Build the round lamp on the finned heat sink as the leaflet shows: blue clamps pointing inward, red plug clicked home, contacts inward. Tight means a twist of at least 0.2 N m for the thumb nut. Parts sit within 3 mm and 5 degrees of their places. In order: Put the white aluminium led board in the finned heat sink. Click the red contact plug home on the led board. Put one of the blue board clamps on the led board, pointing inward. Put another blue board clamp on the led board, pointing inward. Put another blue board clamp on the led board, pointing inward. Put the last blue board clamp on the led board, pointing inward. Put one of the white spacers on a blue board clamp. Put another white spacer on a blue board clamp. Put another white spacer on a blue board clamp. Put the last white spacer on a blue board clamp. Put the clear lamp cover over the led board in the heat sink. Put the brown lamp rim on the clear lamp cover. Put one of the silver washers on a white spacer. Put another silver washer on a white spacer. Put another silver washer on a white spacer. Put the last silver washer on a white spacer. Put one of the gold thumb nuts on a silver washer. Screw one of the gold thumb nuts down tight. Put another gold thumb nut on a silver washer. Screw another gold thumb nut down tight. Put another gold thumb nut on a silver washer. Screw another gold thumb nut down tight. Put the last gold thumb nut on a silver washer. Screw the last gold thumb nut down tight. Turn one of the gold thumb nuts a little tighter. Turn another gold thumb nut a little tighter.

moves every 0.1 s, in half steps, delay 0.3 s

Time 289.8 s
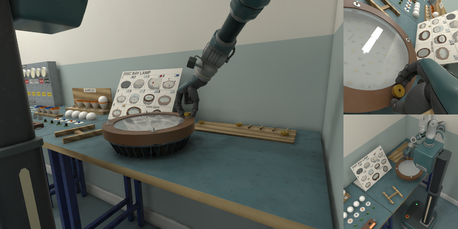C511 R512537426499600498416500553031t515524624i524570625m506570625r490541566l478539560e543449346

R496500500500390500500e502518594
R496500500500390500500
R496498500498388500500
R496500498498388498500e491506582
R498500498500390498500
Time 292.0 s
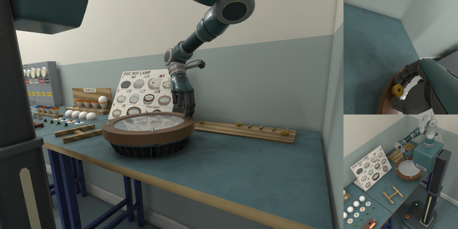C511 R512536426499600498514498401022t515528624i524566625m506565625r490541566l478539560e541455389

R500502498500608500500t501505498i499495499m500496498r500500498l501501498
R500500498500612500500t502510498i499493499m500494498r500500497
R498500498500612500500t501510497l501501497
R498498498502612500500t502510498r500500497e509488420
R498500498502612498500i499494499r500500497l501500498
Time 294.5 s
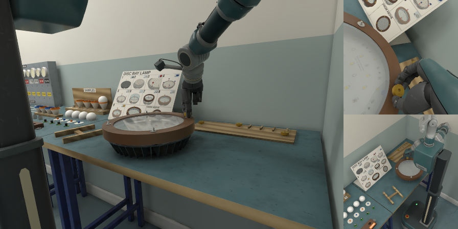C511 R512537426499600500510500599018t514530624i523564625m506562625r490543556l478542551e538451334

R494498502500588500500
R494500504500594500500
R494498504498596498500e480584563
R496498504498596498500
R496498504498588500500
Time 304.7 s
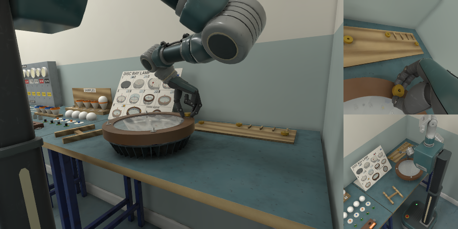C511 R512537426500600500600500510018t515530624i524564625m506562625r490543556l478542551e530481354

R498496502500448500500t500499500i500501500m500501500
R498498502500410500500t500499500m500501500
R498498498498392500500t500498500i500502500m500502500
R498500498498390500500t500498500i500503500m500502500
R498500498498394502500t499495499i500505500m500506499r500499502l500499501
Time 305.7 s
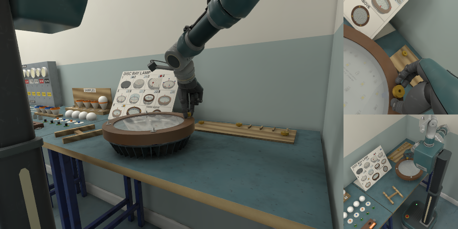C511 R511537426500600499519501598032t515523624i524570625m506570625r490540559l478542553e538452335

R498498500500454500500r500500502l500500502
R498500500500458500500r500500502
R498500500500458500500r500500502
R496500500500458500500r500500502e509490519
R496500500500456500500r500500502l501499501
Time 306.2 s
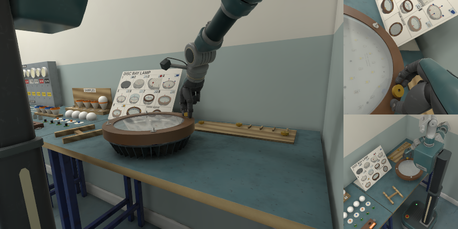C511 R512537426500600498473501596032t515523625i524570625m506570625r490540564l478540558e540447336

R496498500500452500500
R496498500500444500500
R494498502500434502500
R494498502500416502500
R494498502500402500500e512522571
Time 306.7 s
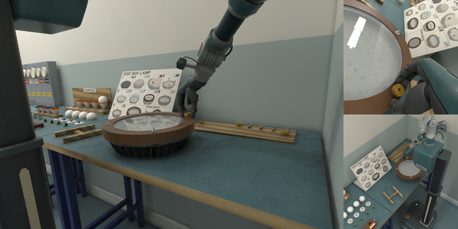C511 R512537426500600499435501576032t515523625i524570625m506570625r490540566l479539560e542447341

R496498502500394500500
R498500502500390500500
R496500500500388500500
R496498498498388500500e498512592
R496498498498388498500
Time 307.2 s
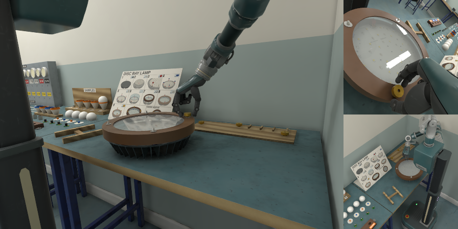C511 R512537427499600500400499497032t515523625i524570625m506570625r490540566l479539560e544453360

R498500500500388498500
R498500500500388498500e489500573
R498500500498388498500
R498500498500388498500
R496500498500396498500e491490542
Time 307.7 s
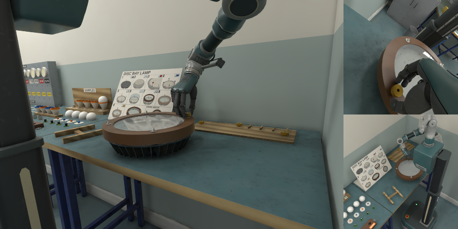C511 R512537426498600500452499412032t515523625i524570625m506570625r490540566l479539560e543455381

R496500500500436498500
R498500500500476498500
hold
hold
hold
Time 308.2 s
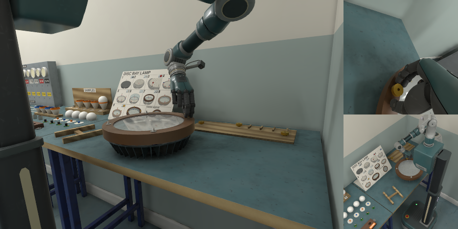C511 R512537426499600499520499402032t515523625i524570625m506570625r490540566l479539560e541453390

hold
Rt500506500i500495500m501496501
R496498500
Ri500495500m500495500
Rt500505500i500494500m500494500
Rt500504500i500499500m500494500
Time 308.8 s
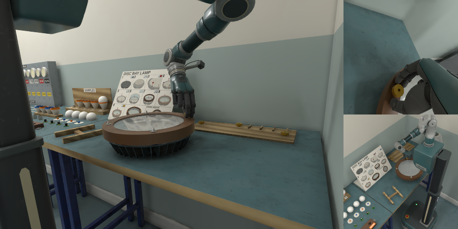C511 R512537426499600499520499402024t515528625i524566626m507567626r490540566l479539560e541453390

Rt500504500m500495500
Rt500503499i500496499m500498499
Rt500507498i499493499m500497498r500500498l500501498
Rt500508497i499493498m500496497r500500497l500500497
Rl501500497
R498500502500502500500t501508498r500500497l501500497
R498500502500506500500r500500497
R496498502500514500500l500500498
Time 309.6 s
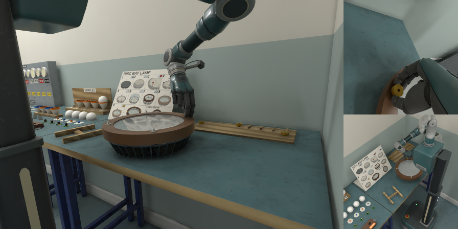C511 R512537426499600499520499402018t515530624i524564626m507563625r490540564l479539558e541453390

R498498500500524500500t501509497i499493498m499495498r500500497l500500498
R498500500500548500500t502510497i499492498m499494498l500500498
R498500500502582500500r500501497l500501498
R498502498502604500500l500501498
R500502498502610500500e512502441
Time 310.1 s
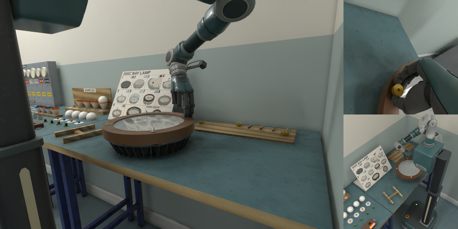C511 R512537426499600499506499400018t514531624i524564625m506563625r490540560l479539554e541454388

R498502498500612500500r499501499l500501499
R498500498500612500500
R498502498502612500500e508488412
R496502496502612500500t502511497m500497499r500501499l500501499
R496500496502610500500
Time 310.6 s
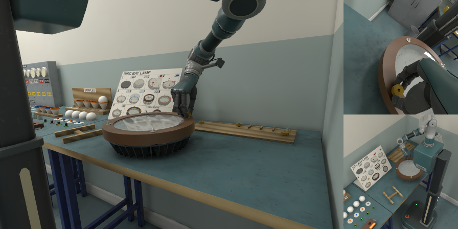C511 R512537426500600499421499439017t515530624i524563625m506561625r490541557l479541552e544455371

R496502496502608500500
R496502498502600500500
R496500498502586500500
R494502498500572500500t504512497r500501499
R494502498500562500500e494480468
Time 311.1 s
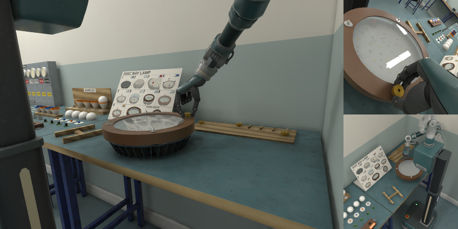C511 R512537426500600499407500536017t514530624i524563625m506562625r490542556l478542551e543450348

R494502498502554500500
R494502498502548500500
R494500498500544500500
R494502498500540500500
R492502498500540500500
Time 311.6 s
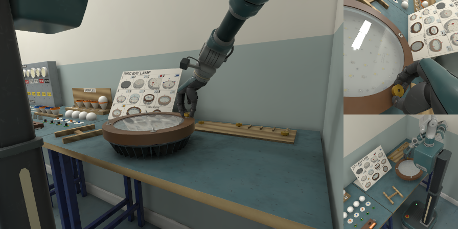C511 R512537426499600500445500583017t514530624i524563625m506562625r490543556l478542551e542446339

R492500498500540500500
R492502499500540500500
R494502500500542500500
R494500500498546500500
R494500500498550498500t505511497
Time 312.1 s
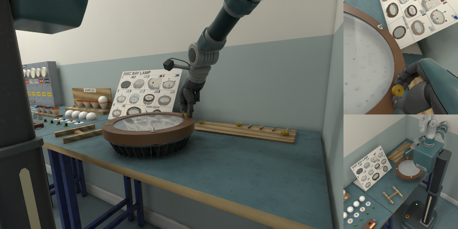C511 R512537426499600500480500598017t514530624i524563625m506562625r490543556l478542551e540447335

R494500500500554498500
R494500502502560500500
R494500502500570500500e497542522
R494500502500584500500
R494500502500592500500
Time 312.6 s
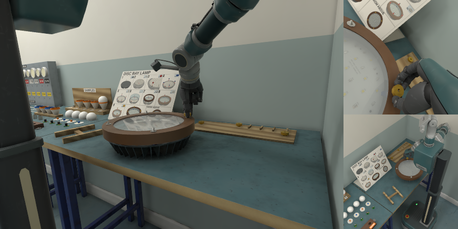C511 R512537426499600500525500597017t515530624i524563625m506562625r490543556l478542551e538453335

R494500504500596498500
R494500504500596498500e476584569
R494500504498596500500
R494500504498574500500
R494498502498536500500
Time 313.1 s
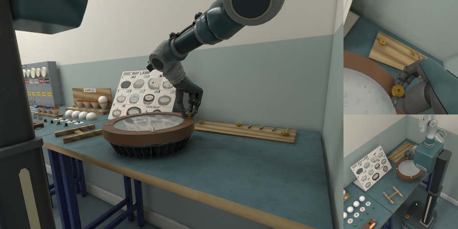C511 R512537426500600501587500549017t514530624i524563625m506562625r490543556l478542551e534472348

R496498500498510500500
R496500500
hold
hold
R494498502500496500500t502506499i499496499m500498499
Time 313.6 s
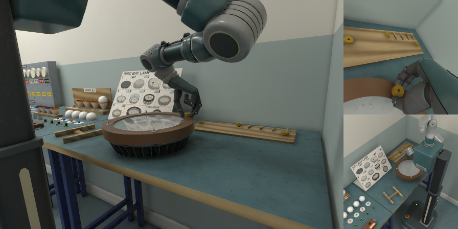C511 R511537426500600500600500509017t515530624i524563625m506562625r490543556l478542551e531481355

R494496502500486500500t499500500i500499500m500499500
R496498502500448500500t500499500i500501500m500501500
R498498500500410500500t500498500i500501500m500502500
R498498498500392500500t500498500i500502500m500502500e535400426
R498498498500390500500t500497500i500502500m500503500
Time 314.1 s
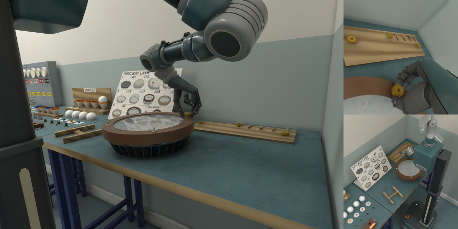C511 R511537427500600500597501526020t515529624i524565626m506563625r490543556l478542551e532477352

R496498500500394500500t500495500i500505500m500507500r500499504l500499503
R498498500500402500500t500496500m500506500
R500500500500414502500r500498507l501498506
R500500500500428502500i499500499m500501500r500499504l500499503
R500498500502442500500l500500503
